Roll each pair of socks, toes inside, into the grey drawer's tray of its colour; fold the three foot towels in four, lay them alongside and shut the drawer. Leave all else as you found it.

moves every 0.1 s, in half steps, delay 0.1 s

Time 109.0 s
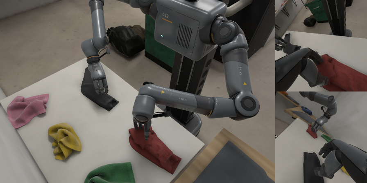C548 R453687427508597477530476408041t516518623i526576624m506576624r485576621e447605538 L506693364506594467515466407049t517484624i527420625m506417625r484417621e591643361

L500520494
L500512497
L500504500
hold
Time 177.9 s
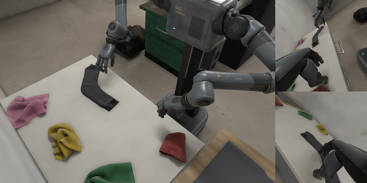C548 R454688469492599486449484416058t517510624i527584625m506584625r484584621e479603575 L535684383502600499589497455044t517483623i526423625m506423625r485423621e643629384

R469502525504536499500 L472500514500502500500t500499500
R470502527506536497500 L472500514t500500501r500501500
R469500525503536497500 L472502514499500499500t500496500i500502500m500501500
R468500527503536497500r500501500 L470502516499500499500t500499500i500501500
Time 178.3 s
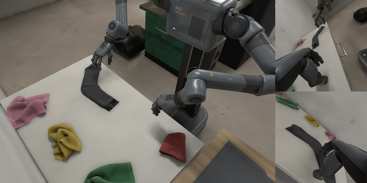C548 R447688474491599491428487432058t517509624i527584625m506584625r484584621e480602576 L529684386503600499589497454043t517483624i526423625m506423625r485423621e638633382

R470502527503536497500e497502497 L470500516
R470502524504534499500 L470500516499502499500t500499500r500501500
R470502524504532499500 L469502517t500501500m500501500
R472502525503532497500 L469502517t500499500
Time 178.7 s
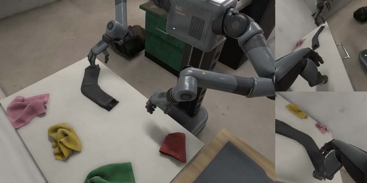C548 R441688480491600495412490453058t517509624i527584625m506584625r484585621e479604575 L523684390504600498588495453040t517481624i526425625m506424625r485424621e631636380

R473502524503530497500 L470500516i500501500
R475502523503528497500t500499500m500501500 L470500516499500499500
R477502520500526497500 L470500516
R479502521500524497500 L470502516r500501500
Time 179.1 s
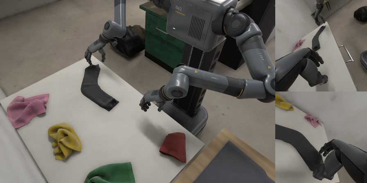C548 R435689485493600498404493474059t517509624i527584625m506585625r484585621e479607576 L516685393505600497588494453039t517481624i526425625m506425625r485425621e624639379

R480500520501522499500 L470502516500502497500m500501500
R482500516501520499500 L470500516m500501500
R484502516501518499500 L472500514t500495500i500503500m500501500
R486504514501516499500 L473500513t500499500i500501500m500501500r500501500
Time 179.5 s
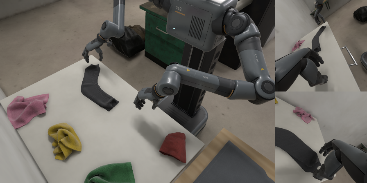C548 R431689489495600499401495490059t517509624i527584625m506585625r484585621e479610576 L510685397507600497588493452039t517481624i526426625m506426625r485425621e616642379

R490502513501512499500 L475502514t500496500i500502500m500501500
R493502510500508500500 L475500514499500499500t500501500i500499500
R494504508500506500500 L475500514i500499500
R496504507 L475502514i500499500
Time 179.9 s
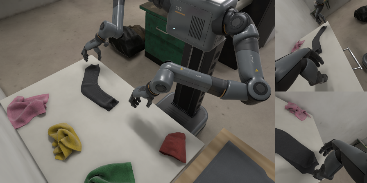C548 R429690492496600500400496498059t517509624i527584625m506585625r484585621e479611575 L504685399507600496588492452035t517478624i526427625m506427624r485426621e610643379

R500506506 L477500511500502500500
R501510504 L479500510499502499500i500501500r500501500
R501514504 L480500511
R499516504 L482502510
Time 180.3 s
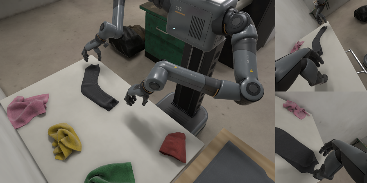C548 R428692493496600500400496499060t517509624i527584625m506585625r484585621e479612576 L499685402508600496587491451036t517479624i526427625m506427624r485427621e604644380

R500518506 L482500510
R501518504 L483500509t500499500
R500518503 L486500506m500501500
R501518501 L487500507
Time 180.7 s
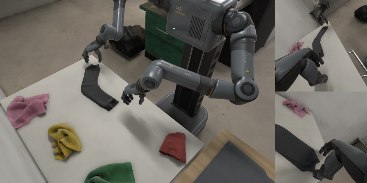C548 R428696494496600500400496499060t517509624i527584625m506585625r484585621e479615576 L495686404508600495587491452035t517479624i526427625m506427624r485427621e599645380

R501514501 L490500507
R501510501 L492500506499502499500
R501506501
L497500500500500500500
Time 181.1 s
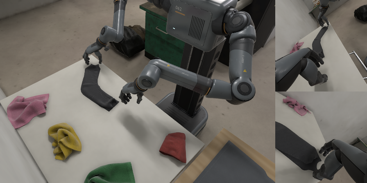C548 R428698494496600500400496499060t517509624i527584625m506585625r484585621e480618576 L493686405509599495587490451035t517478624i526427625m506428624r485427621e597645381

hold
hold
R500504500
R497510500
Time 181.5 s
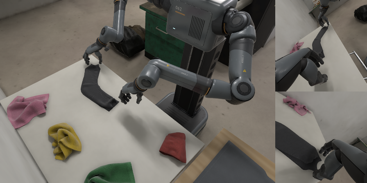C548 R428699494496600500400496499060t517509624i527584625m506585625r484585621e480618576 L493686405509599495587490451035t517478624i526427625m506428624r485427621e596645381

R497514500
R499516499
R500516497
R500512497499500499500
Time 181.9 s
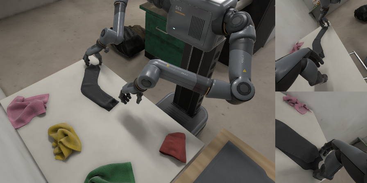C548 R428702494496600500400496499060t517509624i527584625m506585625r484585621e480621576 L493686405509599495587490451035t517478624i526427625m506428624r485427621e596645381

R500508500
L500500500
Rt502500500
hold
Rt502502500i500499500m500498500r500498500
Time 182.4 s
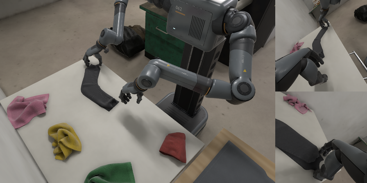C548 R428702494497600499400497499060t516508623i527584625m506585625r484585621e480623576 L493686405509599495587490451035t517478624i526427625m506428624r485427621e596645381

R501506501501500501500t501505501r501494500
Rt502514499i500494499m500496499
Rt502524498i499489499m500494499
Rt502523497i499489499m500494499r500498500
Rt500496500i500501500m500499500r500501500
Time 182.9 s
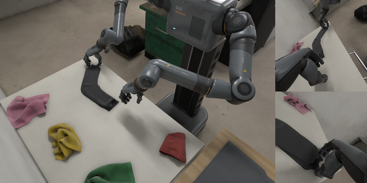C548 R428702494497600500400497499040t517522623i526576624m506580624r485579621e480623576 L493686405509600495587490451035t517478624i526427625m506428624r485427621e596645381

Rt500486502m500501501
Rt499481502m500502501
Rt500483501
Rt499486500
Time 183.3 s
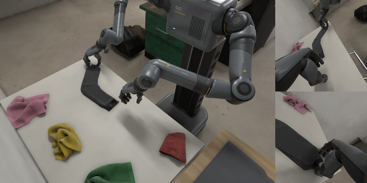C548 R428702494496600500400496499046t517517624i526579624m506580625r484580621e480623576 L493686405509599495587490451035t517478624i526427625m506428624r485427621e596645381

Rt500496500i500498500m500498500r500498500
Rt500508500i500497500r501494500
Rt501521498i499491499m500495499 L500500500
Rt502532494i499486498m500493498
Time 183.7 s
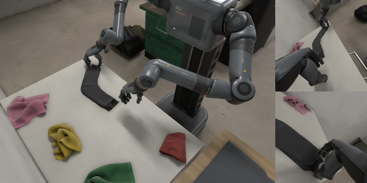C548 R428702494497600500400497499050t517512624i526577624m506578625r485577621e480623576 L493686405509599495587490451035t517478624i526427625m506428624r485427621e596645381

Rt503533492i499485497m500492498r500497500
Rt502521494i499489498m500492499r500495500
Rt500504500i500496500r501493500
Rt499493503i500500501r501493500
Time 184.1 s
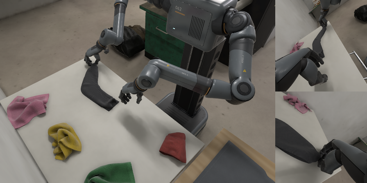C548 R428703494496600500400496499005t519544617i525563622m506569623r485572621e480623576 L493686405509599495587490451035t517478624i526427625m506428624r485427621e596645381

Rt499491504i500501501m500498501r501494500
Rt499492503i500502501m500500501
Rt499490502i500505501m500502501r500502500
Rt499486503i501508502m500505501r499506500
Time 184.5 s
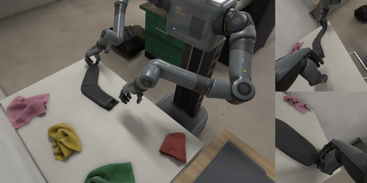C548 R428703494496600500400496499012t518536621i525563623m506567624r486565621e480623576 L493686405509599495587490451035t517478624i526427625m506428624r485427621e596645381

Rt499485503i501509502m500505501r499508500
Rt499486502i501508501
Rt499487501
Rt499488501i500503500
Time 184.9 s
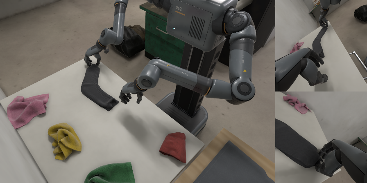C548 R428702494496600500400496499030t517526623i526573625m506572625r485573621e480623576 L493686405509599495587490451035t517478624i526427625m506428624r485427621e596645381

Rt500489501i500499500
Rt500498501i500499500r500496500
Rt501511498i500494499m500497499r501494500
Rt502523494i499489497m500493498
